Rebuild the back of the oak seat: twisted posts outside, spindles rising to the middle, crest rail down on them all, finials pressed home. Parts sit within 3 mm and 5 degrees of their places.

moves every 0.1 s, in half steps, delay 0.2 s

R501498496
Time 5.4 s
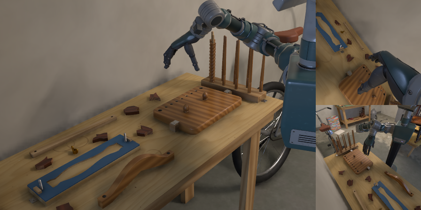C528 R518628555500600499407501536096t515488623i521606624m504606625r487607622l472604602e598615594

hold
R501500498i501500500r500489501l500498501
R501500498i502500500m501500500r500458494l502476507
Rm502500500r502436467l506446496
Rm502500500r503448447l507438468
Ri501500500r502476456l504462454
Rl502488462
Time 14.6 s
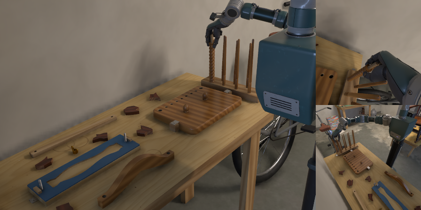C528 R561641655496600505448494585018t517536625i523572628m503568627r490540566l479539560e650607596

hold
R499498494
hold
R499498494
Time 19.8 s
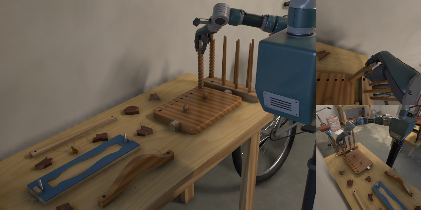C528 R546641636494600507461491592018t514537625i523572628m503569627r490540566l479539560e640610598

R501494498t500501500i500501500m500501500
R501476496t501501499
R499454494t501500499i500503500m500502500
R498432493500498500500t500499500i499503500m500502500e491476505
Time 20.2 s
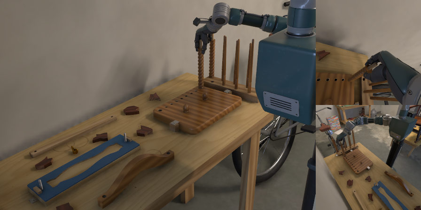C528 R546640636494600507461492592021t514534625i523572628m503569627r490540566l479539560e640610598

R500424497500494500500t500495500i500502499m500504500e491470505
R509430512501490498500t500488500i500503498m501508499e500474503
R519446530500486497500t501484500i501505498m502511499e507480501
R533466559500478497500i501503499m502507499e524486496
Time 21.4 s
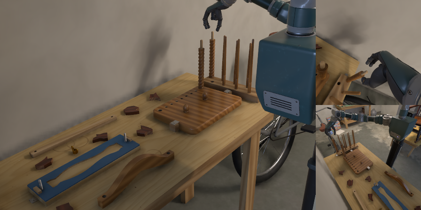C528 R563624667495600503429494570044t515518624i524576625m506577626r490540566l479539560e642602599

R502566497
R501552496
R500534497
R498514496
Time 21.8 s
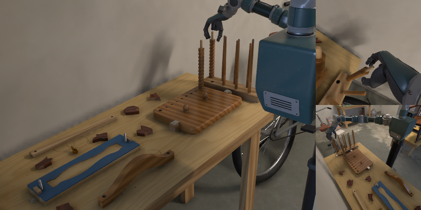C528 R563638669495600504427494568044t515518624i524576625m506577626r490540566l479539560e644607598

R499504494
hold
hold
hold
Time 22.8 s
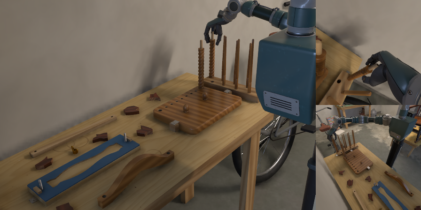C528 R563641668495600504427494568035t515524625i523574626m504573627r490540566l479539560e645608597

R500498497t501509499i500496500m500495499
Rt501510499i499494499m500494499
Rt501512497i499494499m501494498
Rt501514496i499494499
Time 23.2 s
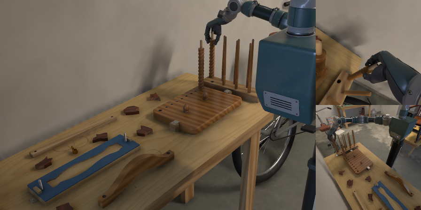C528 R563641668495600504427494568021t516533625i523570627m503568627r490540566l479539560e645608597

Rt500514496
Rt499514496
R501494496t498515496m500494498
R501478496m500493498
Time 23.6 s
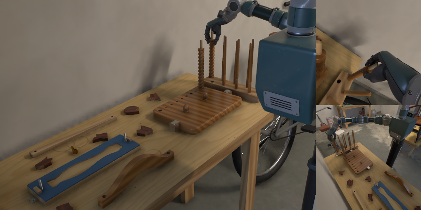C528 R563641669495600504427494568019t516535625i522570627m503568627r490540566l479539560e645608597

R501456496
R499438494e489476507
R495428493
R484434485
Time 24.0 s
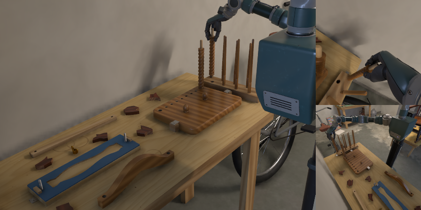C528 R563636668495600504427494568019t515535625i522570627m503569627r490540566l479539560e645607598

R467450471
R443470453
R427482437
R419494426
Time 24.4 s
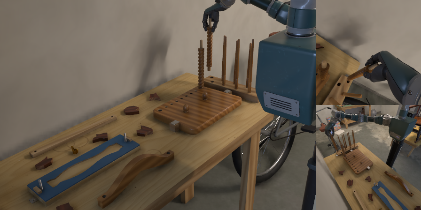C528 R558624665495600504427494568019t514535625i522570627m503569627r490540566l479539560e641603599

R421496422
R425498418e462498506
R427498415
R430498411
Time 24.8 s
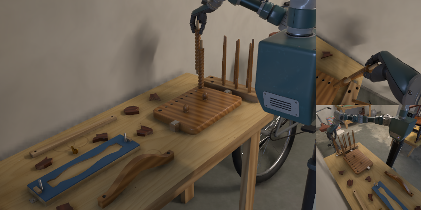C528 R542623650495600504427494568019t514535625i522570627m503569627r490540566l479539560e634603600

R431500410
R432498408
R435498408
R439498406e443496498
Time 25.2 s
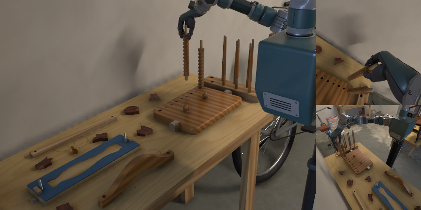C528 R527623632495600504427494568019t514535625i522570627m503569627r490540566l479539560e626604601

R440498404e440494496
R442496403e437494493
R442498403e432500489
R443500404e432498487
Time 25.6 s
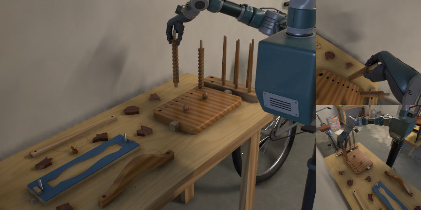C528 R514623613495600504427494568019t514535625i522570627m503569627r490540566l479539560e614603600

R446502407
R452508416
R459516429
R470528448
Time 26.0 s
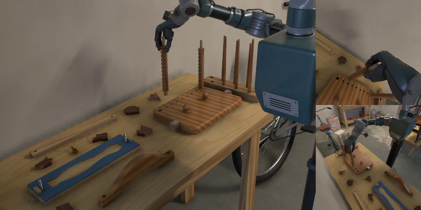C528 R502623593495600504427494568019t514535625i522570627m503569627r490540566l479539560e600603598

R480536467
R491532483
R496524492
R499514494
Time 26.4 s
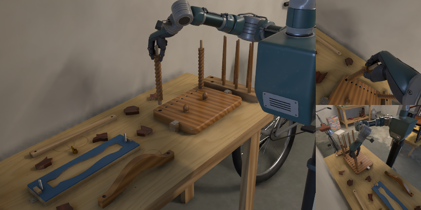C528 R496629584495600504427494568019t514535625i522570627m503569627r490540566l479539560e591605595

R501510496
hold
R500502497
R500500497
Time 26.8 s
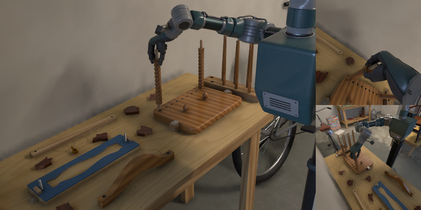C528 R496633584495600504427494568019t514535625i522570627m503569627r490540566l479539560e591608594

hold
hold
hold
R500504497
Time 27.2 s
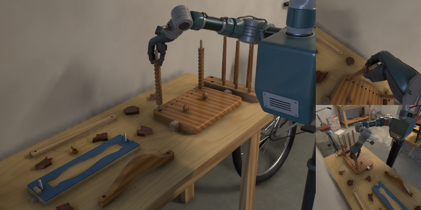C528 R496633584495600504427494568019t514535625i522570627m503569627r490540566l479539560e591608594

R498508499
R498510499
R501510498
R502510497
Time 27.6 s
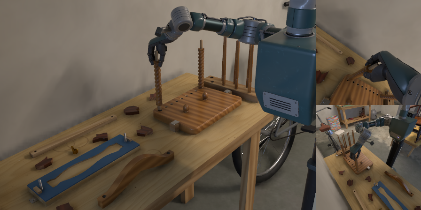C528 R496634584495600504427494568019t514535625i522570627m503569627r490540566l479539560e591609594

R501510496e502498501
R501514496
R500498497500500500500
hold
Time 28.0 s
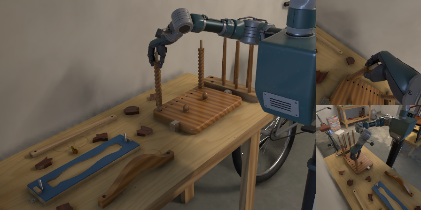C528 R496635584495600504427493568018t514536625i522570627m503569627r490540566l479539560e592609594

hold
hold
hold
hold
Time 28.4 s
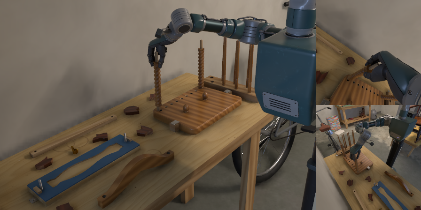C528 R496635584495600504427494568018t514536625i522570627m503569627r490540566l479539560e592609595

R500492497
R500486497
hold
R501494496
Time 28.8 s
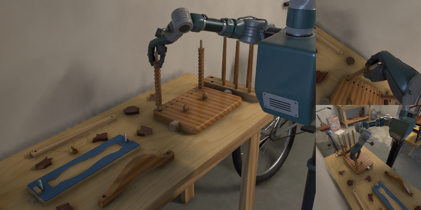C528 R496635584495600504427494568018t514536625i522570627m503569627r490540566l479539560e592608595

R501498496500500497500
R500498497
R500498497500500500500
hold
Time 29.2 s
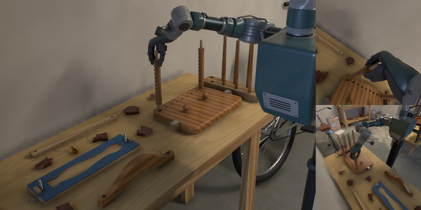C528 R496633584496600503427494568018t514536625i522570627m503569627r490540566l479539560e591608595

R502502497
R502504497501500498500
R501504498
R501504498
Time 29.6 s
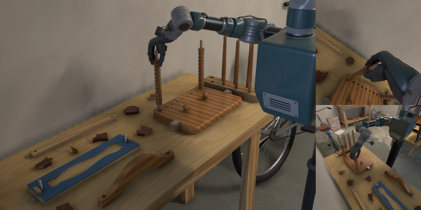C528 R496634584495600503427494568018t514536625i522570627m503569627r490540566l479539560e591608595

R501506498
R502508497
R500510497
R500510497
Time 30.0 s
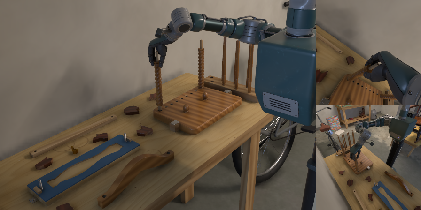C528 R496635584496600504427495568018t514536625i522570627m503569627r490540566l479539560e592608595

R500514497
R501498498
hold
R500498497
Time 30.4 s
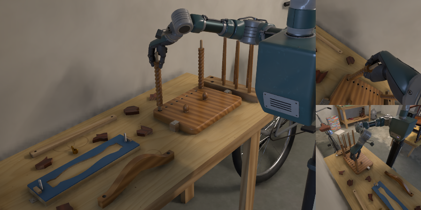C528 R496636584495600504427494568018t514536625i522570627m503569627r490540566l479539560e592609595

hold
hold
hold
R501492498
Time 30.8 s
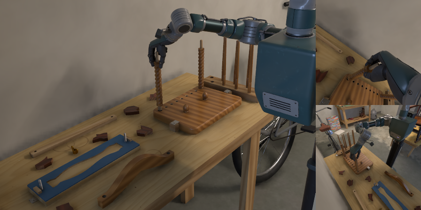C528 R496636584496600504427494568018t514536625i522570627m503569627r490540566l479539560e592609595

R501486498
R500486497
hold
hold
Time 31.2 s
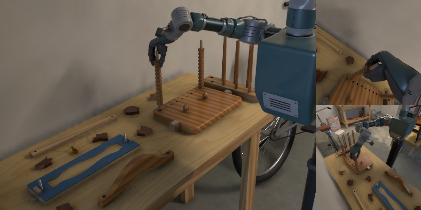C528 R497634584496600504427494568018t514536625i522570627m503569627r490540566l479539560e592608595

hold
hold
R501502498
R500506500
